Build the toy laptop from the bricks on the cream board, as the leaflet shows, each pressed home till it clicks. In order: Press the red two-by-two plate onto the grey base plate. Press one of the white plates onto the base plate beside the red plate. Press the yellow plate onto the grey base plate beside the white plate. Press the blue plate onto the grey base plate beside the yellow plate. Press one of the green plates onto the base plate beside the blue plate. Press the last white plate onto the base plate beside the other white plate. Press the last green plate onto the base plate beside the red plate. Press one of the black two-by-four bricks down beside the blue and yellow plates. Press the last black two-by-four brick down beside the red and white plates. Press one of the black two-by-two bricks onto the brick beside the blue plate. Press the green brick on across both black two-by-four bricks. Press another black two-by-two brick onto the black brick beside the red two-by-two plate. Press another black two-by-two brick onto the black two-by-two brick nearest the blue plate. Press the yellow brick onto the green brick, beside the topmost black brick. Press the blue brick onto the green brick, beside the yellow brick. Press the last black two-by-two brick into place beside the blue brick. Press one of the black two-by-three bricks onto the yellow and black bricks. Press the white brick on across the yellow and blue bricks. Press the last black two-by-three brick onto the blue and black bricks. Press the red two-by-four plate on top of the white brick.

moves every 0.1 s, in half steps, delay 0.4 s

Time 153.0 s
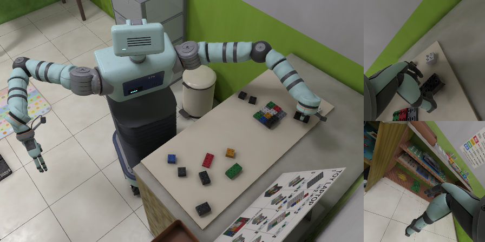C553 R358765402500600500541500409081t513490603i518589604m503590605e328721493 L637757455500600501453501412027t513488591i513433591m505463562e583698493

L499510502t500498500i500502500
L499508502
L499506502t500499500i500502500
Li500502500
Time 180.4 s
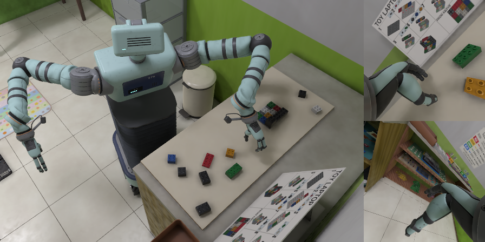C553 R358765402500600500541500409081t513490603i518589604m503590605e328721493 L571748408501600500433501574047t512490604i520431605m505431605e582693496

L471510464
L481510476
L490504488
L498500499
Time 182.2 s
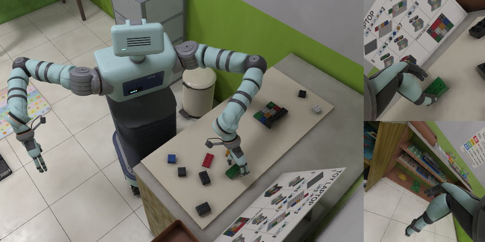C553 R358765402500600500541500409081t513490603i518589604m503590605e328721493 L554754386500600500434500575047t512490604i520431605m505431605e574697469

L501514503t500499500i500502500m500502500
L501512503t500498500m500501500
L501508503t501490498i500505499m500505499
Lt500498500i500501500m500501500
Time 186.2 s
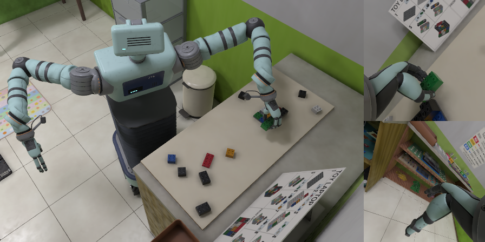C553 R358765402500600500541500409081t513490603i518589604m503590605e328721493 L595744436500600500439500579026t513481604i520442605m505443606e581694527

L526532532
L512532515501502498500
L502524505
L499510502500500500500
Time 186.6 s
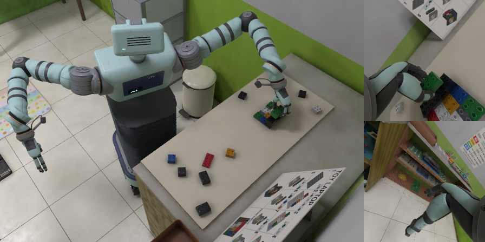C553 R358765402500600500541500409081t513490603i518589604m503590605e328721493 L607744451500600500440500580026t512481604i520442605m505443606e576695541

hold
hold
hold
hold
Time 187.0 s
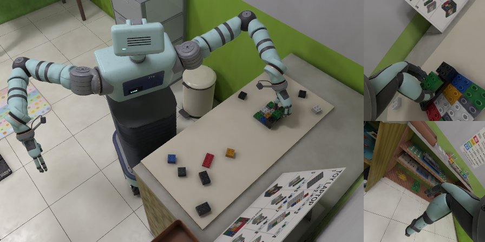C553 R358765402500600500541500409081t513490603i518589604m503590605e328721493 L609751454501600501441500581026t512481604i520442605m505443606e575695543

L497498501
L496496500t502477493m499515494
L497496501
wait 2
L496500500498496499500
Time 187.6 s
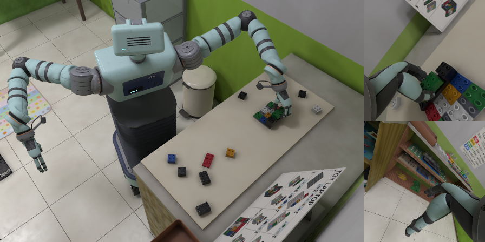C553 R358765402500600500541500409081t513490603i518589604m503590605e328721493 L609751454500600501441500581026t513481604i520442605m505443606e575695543

L495502497499494497500
L496502498
L496502500
L497502501
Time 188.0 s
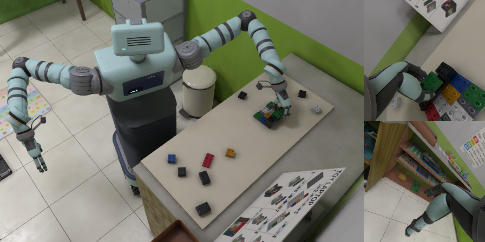C553 R358765402500600500541500409081t513490603i518589604m503590605e328721493 L609751454500600501441500580026t513481604i520442605m505443606e575695543

L500500500
L500500500
L500500500
L499500502
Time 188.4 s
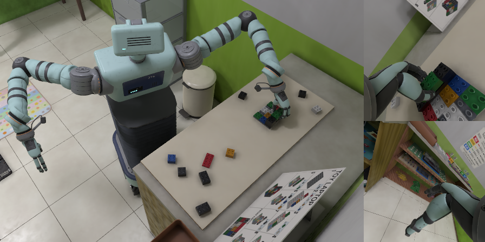C553 R358765402500600500541500409081t513490603i518589604m503590605e328721493 L608752453502600501439500579026t513481604i520442605m505443606e575695542

L499502502
hold
hold
L499506502t502473490i498510497m500517492
L499512502t503468487i498513496m500519491
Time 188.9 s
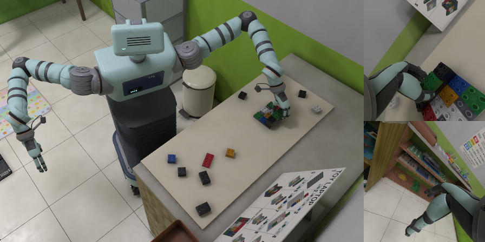C553 R358765402500600500541500409081t513490603i518589604m503590605e328721493 L608753453502600500439501579026t513481604i520442605m505443606e575695542

L499518502t503467487
L499522502
L501526503t503467487i499513496m498518492
L501528503
hold
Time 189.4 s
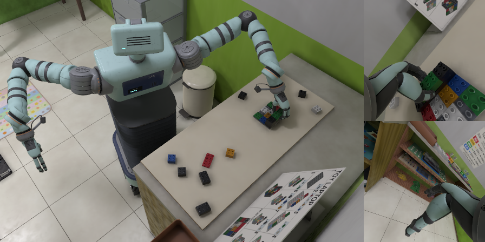C553 R358765402500600500541500409081t513490603i518589604m503590605e328721493 L608753453502600500439501579025t513481604i519442605m507443605e575695541

L501526503
hold
hold
L501514503t501483495i499507498m498510497
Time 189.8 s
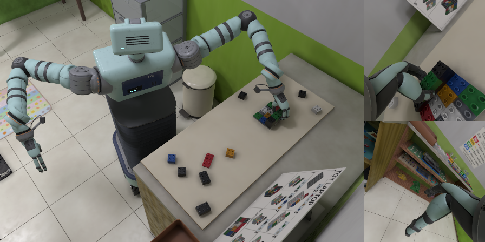C553 R357765402501600500541500409081t513490603i518589604m503590605e328721492 L608754453502600500439502579025t513480604i520442605m507443605e575695541

L501504503t500501500i500501500m500501500
L502502501i500499500m500499500
Lt500501500i500498500
Lt500501500i500497500m501497500
Lt500501500i500497500m501497500
Lt500504500i500496500m500494500
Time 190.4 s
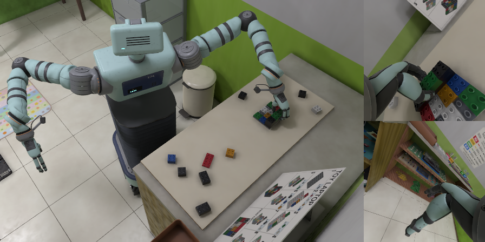C553 R358765402500600500541500409081t513490603i518589604m503590605e328721493 L608754453502600500439501579027t513481604i520441604m506443605e575695541

Lt500503500m499496500
Lt500501500m498497500
L498494504500498500500t500502500i500497500m499497500
L500476504500496500500t500504500i500495500m499495500
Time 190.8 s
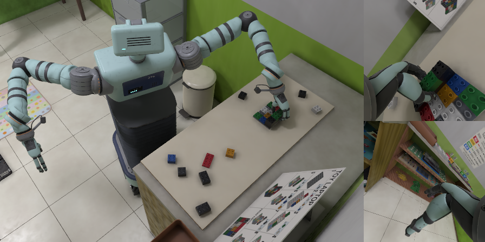C553 R358765402500600500541500409081t513490603i518589604m503590605e328721493 L608755453501600501439500579032t513484604i520439605m507440605e575695541

L505454507500492500500i500496500
L524444524500484500500i500497500
L546448542500476500500e490504519
L561470559500474500500e489506521
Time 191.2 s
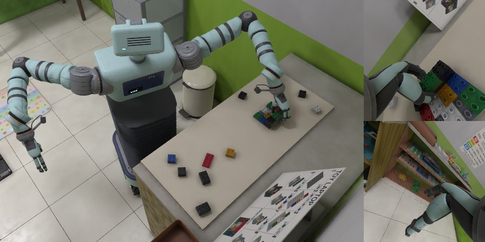C553 R358765402500600500541500409081t513490603i518589604m503590605e328721493 L608754453501600501438500579039t513486604i520435605m506435605e575695541

L572496570500474500500e490504519
L577510572500472500500e490500515
L577516572500472500500e493502510
L575518571500472500500e497504505
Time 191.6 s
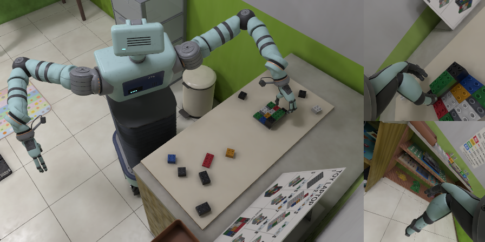C553 R358765402500600500541500409081t513490603i518589604m503590605e328721493 L614744458501600501430500571046t513490604i520431605m505431605e573695545

L572516570500472500500
L562516562501472498500
L552518552501474498500
L538520536501482498500
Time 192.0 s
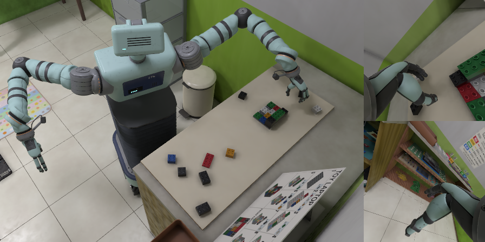C553 R358765402500600500541500409081t513490603i518589604m503590605e328721493 L630746473500600500417500555047t513490604i520431605m505431605e571696548

L521518520501488498500
L508510511
hold
L499498502
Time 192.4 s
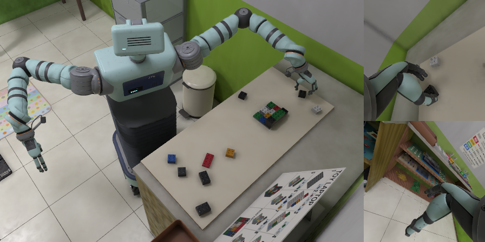C553 R358765402500600500541500409081t513490603i518589604m503590605e328721493 L644750487500600500407499537047t513490604i520431605m505431605e571695548

hold
Lt500497500i500503500m500503500
L496502503t500495500i500502501m500502500
L494508506t501487499i500506500m500505499
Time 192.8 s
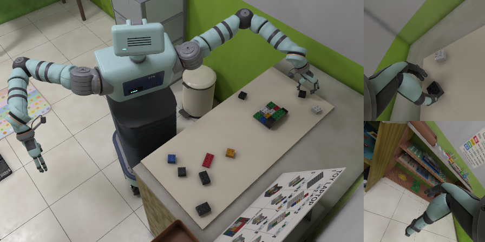C553 R358765402500600500541500409081t513490603i518589604m503590605e328721493 L647753489500600501405500532047t513490604i520431605m505431605e572695547

L496512507t500498500i500501500m500501500
L498516504t500502500i500501500
L497516501
L497516501t500501500i500502500m500502500
L498512499t500494500
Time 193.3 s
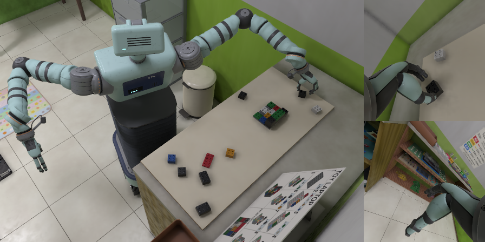C553 R358765402500600500541500409081t513490603i518589604m503590605e328721493 L647754490500600501405500532039t513485604i520434605m505434605e572695547

L500506500t500499500
L499502502t500494500i500503500m500503500
Lt500502500i500500501m500501500
hold
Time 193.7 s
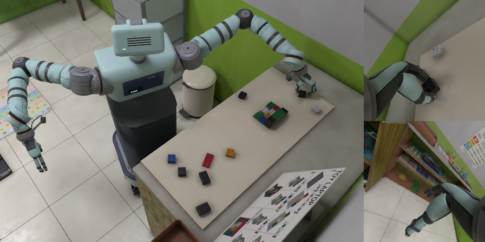C553 R358765402500600500541500409081t513490603i518589604m503590605e328721493 L647758490500600501405500532039t513486604i520435605m505434605e572695547

Lt500499500i500502500m500502500
Lt500497500i500506499m500504500
Lm500504500
Lt500499500i500505500m500504500
